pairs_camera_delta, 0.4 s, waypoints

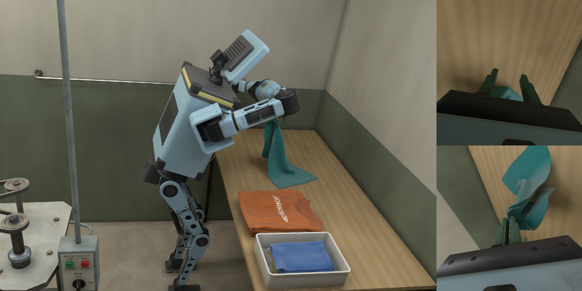R 305 -136 2147, 53 69 50, -84 50 20, 4. L 368 -118 2423, 12 86 50, 99 -10 -5, 48. Base. Camera 1981, 11 -87 -47

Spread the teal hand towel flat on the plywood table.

R: position x=-38 y=+28 z=+27 rotation rx=+0.3 ry=-2.2 rz=+10.1 grip=-2 | L: position x=+30 y=+7 z=-8 rotation rx=+0.7 ry=+4.5 rz=+3.5 | base forward=+0 left=+0 turn_left=+0.0
